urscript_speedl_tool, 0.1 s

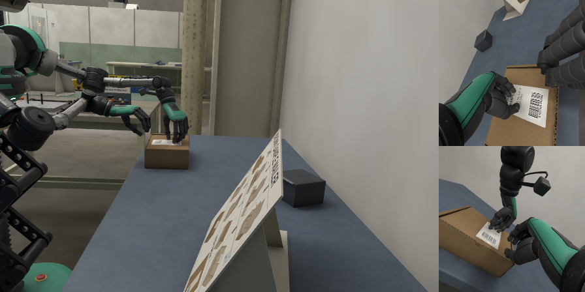R -269 301 1303, 55 83 4, 83 -55 10, 16, tips 15 31 124, 21 62 125, 4 62 125, -12 63 121, -27 65 109. L -168 337 1354, -6 100 7, -70 -9 71, 24, tips 15 -29 124, 21 -70 127, 3 -67 127, -13 -65 121, -28 -67 110. Base. Camera 1232, 1 26 97, 100 -6 0

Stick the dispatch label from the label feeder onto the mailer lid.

speedl(in_tool([-0.169, -0.005, -0.083, 0.21, 0.17, -0.21]), a=5) # right
rq_move(212) # right
set_thumb([0.000, 0.000, 0.000]) # right
set_index([0.000, 0.000, 0.000]) # right
set_middle([0.000, 0.000, 0.000]) # right
set_ring([0.000, 0.000, 0.000]) # right
set_little([0.000, 0.000, 0.000]) # right
speedl(in_tool([0.003, 0.011, -0.039, -0.10, -0.02, 0.00]), a=5) # left
rq_move(181) # left
set_thumb([0.000, 0.000, 0.000]) # left
set_index([0.000, 0.000, 0.000]) # left
set_middle([0.000, 0.000, 0.000]) # left
set_ring([0.000, 0.000, 0.000]) # left
set_little([0.000, 0.000, 0.000]) # left
set_base([0.000, 0.000, 0.00])
